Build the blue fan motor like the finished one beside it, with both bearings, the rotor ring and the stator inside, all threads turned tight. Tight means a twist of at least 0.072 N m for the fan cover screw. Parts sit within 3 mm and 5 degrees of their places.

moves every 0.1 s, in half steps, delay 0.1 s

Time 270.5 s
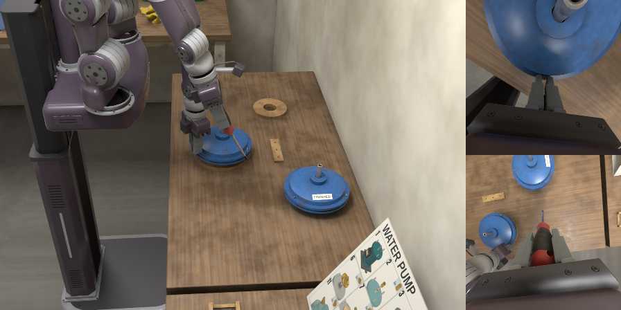C538 R501699538534594503509500400033e440589544 L478761587499600500556501417008e466635598

hold
hold
hold
L497500503499516499500
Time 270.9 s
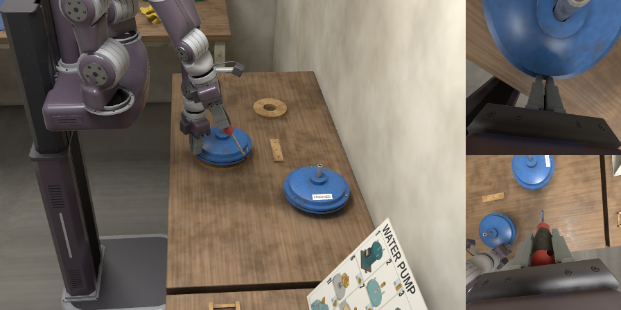C538 R500699538534594503509500400033e440589544 L478761587499600500556501417008e466636598

L497496503499530499500
L497496503500524500500
hold
hold
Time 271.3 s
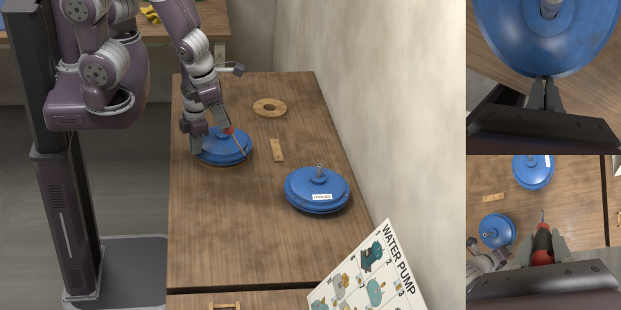C538 R501699538534594503509500400033e440589544 L477761588499600500543500410008e466635598

L499496501500500500510
L499498501500500500509
hold
hold
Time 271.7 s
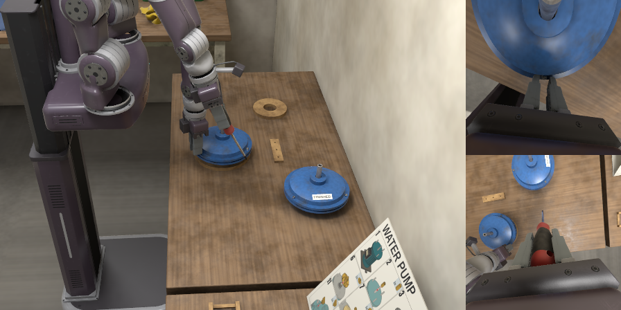C538 R501699538534594503509500400033e440589544 L478761588499600500543500410017e466635598

hold
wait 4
R495496511490476502500 L500478506
R492494523482448502500 L500458511499494499500
R488492533475422504500 L502462518497468497500
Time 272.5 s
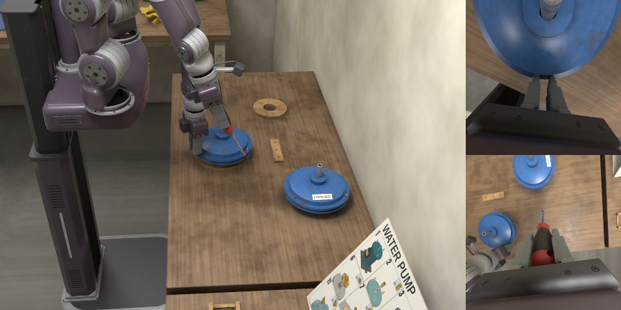C538 R500699538533594503515498401033e440589544 L478759588499600500543500410017e466634599

R487490537469408504500 L504482525496440493500
R487490540468400505500 L507490531495426490500
R487490543469396507500 L508488535493420490500
R486490544470392505500 L508488538490418490500
